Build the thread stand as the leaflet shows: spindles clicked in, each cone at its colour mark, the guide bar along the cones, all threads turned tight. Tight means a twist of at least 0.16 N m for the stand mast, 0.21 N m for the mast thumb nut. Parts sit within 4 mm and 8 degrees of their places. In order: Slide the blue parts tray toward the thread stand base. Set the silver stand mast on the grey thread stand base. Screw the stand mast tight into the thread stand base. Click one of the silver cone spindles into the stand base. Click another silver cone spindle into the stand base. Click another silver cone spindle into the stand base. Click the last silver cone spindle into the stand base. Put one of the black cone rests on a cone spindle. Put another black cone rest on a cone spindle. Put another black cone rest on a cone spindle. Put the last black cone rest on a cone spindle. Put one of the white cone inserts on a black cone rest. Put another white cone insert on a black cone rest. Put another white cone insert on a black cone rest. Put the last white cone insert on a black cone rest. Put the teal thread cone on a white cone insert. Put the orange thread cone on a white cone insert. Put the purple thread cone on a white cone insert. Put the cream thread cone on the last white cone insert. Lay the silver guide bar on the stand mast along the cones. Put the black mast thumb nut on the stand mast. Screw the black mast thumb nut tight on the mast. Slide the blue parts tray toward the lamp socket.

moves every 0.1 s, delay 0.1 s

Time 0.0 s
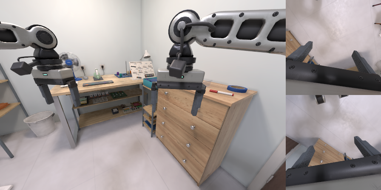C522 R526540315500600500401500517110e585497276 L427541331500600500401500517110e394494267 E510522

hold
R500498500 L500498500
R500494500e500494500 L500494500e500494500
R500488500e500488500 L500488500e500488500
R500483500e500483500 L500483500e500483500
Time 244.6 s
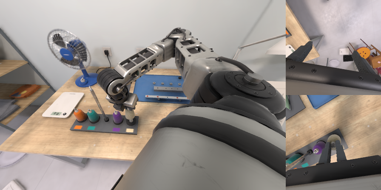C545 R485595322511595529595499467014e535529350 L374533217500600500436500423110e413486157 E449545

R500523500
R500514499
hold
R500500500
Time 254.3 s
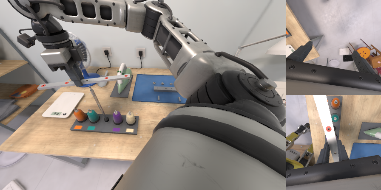C545 R443554323500600500480500598021e511511343 L374533217500600500436500423110e413486157 E449545

R500503500
R500507500
R500509500
R500509500
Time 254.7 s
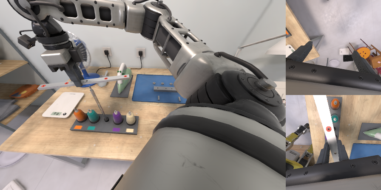C545 R443556323500600500480500598021e511512343 L374533217500600500436500423110e413486157 E449545

R500509500
R500508500
R500505500
hold
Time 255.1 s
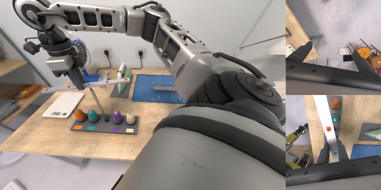C545 R443560323500600500480500598021e511514344 L374533217500600500436500423110e413486157 E449545

hold
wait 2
R500504500
R500509500
R500510500
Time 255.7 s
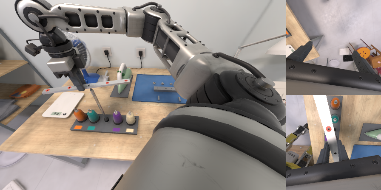C545 R443561323500600500480500598021e511514344 L374533217500600500436500423110e413486157 E449545

R500507500
R501504500
hold
hold
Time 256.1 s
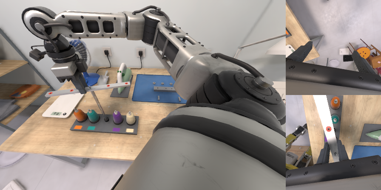C545 R443564323500600500480500598021e512516344 L374533217500600500436500423110e413486157 E449545

hold
R500500500500500500512
hold
hold
hold
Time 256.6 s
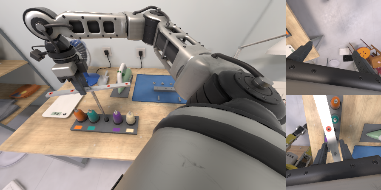C545 R443564323500600500480500598033e512516345 L374533217500600500436500423110e413486157 E449545

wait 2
R507492502500503501500
R516485504499506502500
R530482507499511503500
R540484510500515504500
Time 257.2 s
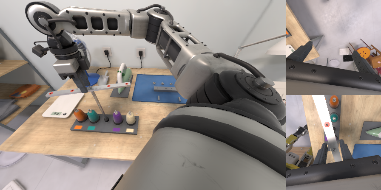C545 R447561324499600500485500599033e516515346 L374533217500600500436500423110e413486157 E449545

R543487513500517504500
R542490516500518505500e552501502
R540496519500518505500e552505499
R537501521500518504500e549510497
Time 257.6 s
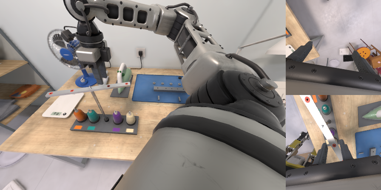C545 R465555329491600501510500600033e537514348 L374533217500600500436500423110e413486157 E449545

R535505524501518504500e545513494
R533509527502518504500e543514491
R531512529502518504500
R530514529502518504500
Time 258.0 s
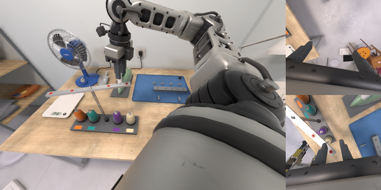C545 R480557340485599506537500593033e558520345 L374533217500600500436500423110e413486157 E449545

R530515529503517504500
R530515530503517504503
R530514530503518504500
R531514530503518503500
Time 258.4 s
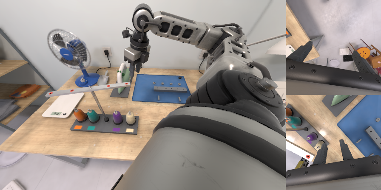C545 R494563353481597514560500580036e574526338 L374533217500600500436500423110e413486157 E449545

R531514530504518503500
R531515530504518503500
R531514530505518503500
R531514530505518503500e516507483
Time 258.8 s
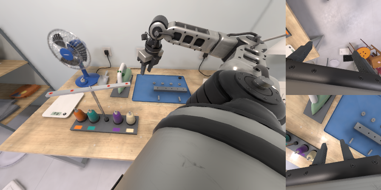C545 R507570366481595524580500560036e585530330 L374533217500600500436500423110e413486157 E449545

R531514530505518502500e513508486
R532514531505518502500
R532514530505517502500
R532514529505517501503
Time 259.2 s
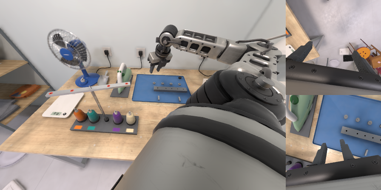C545 R522576379486592536593500536036e591533324 L374533217500600500436500423110e413486157 E449545

R532514530505518501500
R533514530505518501500
R533514529505518500500e500504499
R533514529505518500500
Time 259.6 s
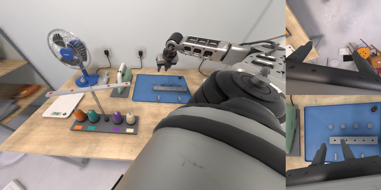C545 R536582392495589545600500510039e593533321 L374533217500600500436500423110e413486157 E449545

R533515530506518500500
R535517530506518499500
R536520531505517498500
R538524531504516498500
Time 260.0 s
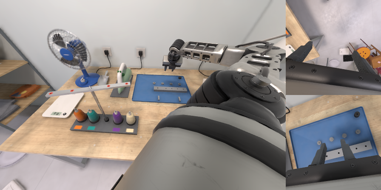C545 R551589406509585551598500482039e592533323 L374533217500600500436500423110e413486157 E449545

R537526529504514499500
R536529527504512499500
R535531526503511499500
R535532526503509499500
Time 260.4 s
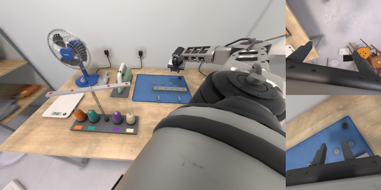C545 R568601419523582553592500461039e586532329 L374533217500600500436500423110e413486157 E449545

R534531525502508498500
R532529523502508498500
R524523519502507499500
R517516513502505500500
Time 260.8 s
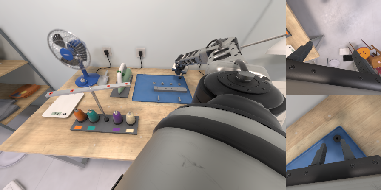C545 R584615429532580551586499449039e572534339 L374533217500600500436500423110e413486157 E449545

R508508507
hold
R499501500
hold
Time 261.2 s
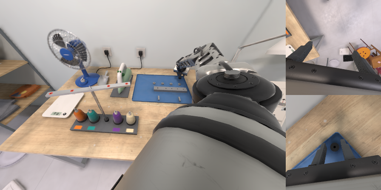C545 R588619433534579551583500445039e565539342 L374533217500600500436500423110e413486157 E449545

R500502500
R500507500
R499512500
R499515500
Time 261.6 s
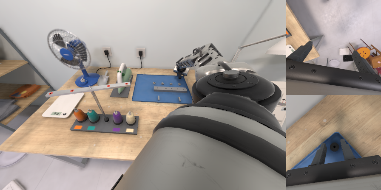C545 R588620433534579551583500445039e564540343 L374533217500600500436500423110e413486157 E449545

R500514500
R500508500
hold
hold
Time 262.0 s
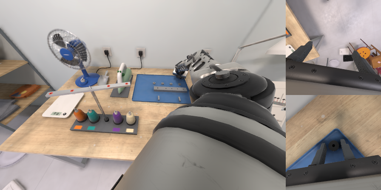C545 R588626433534579551583500445039e560546343 L374533217500600500436500423110e413486157 E449545

R500500500500500500461
hold
hold
hold
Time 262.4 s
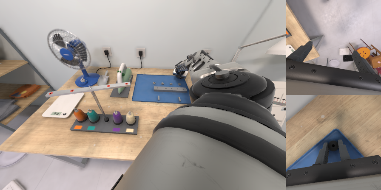C545 R588626433534579551583500445026e560546343 L374533217500600500436500423110e413486157 E449545

hold
hold
R498490498
R495480495
R486478487499499500500e531472490
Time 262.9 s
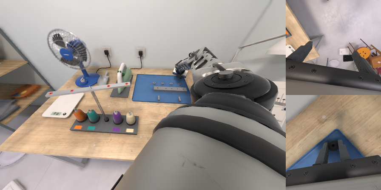C545 R587623432534579551583500445026e562543343 L374533217500600500436500423110e413486157 E449545

R476481480499497500500
R469479477501496500500
R464478473500496500500
R462476472500496500500
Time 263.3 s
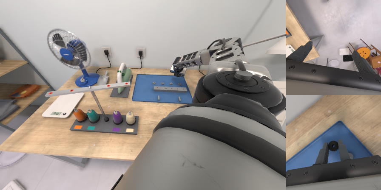C545 R576613423532579553586500449026e576533337 L374533217500600500436500423110e413486157 E449545

R463476471500496500500
R463477471500496500500
R463477471499495500500
R463478471499495500500
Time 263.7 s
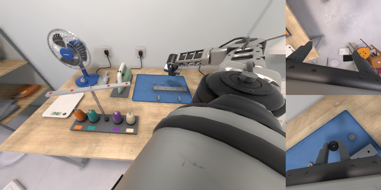C545 R559602411528578555589500454026e585531330 L374533217500600500436500423110e413486157 E449545

R463478470499495500500
R462478470499495499500
R462478471499496499500
R462478471499496500500
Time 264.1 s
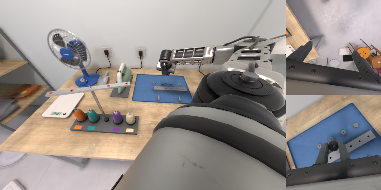C545 R543592398524578557592500461026e588530328 L374533217500600500436500423110e413486157 E449545

R462478470499495500500
R462478470499495500500
R462478470499495500500
R462478471499495499500
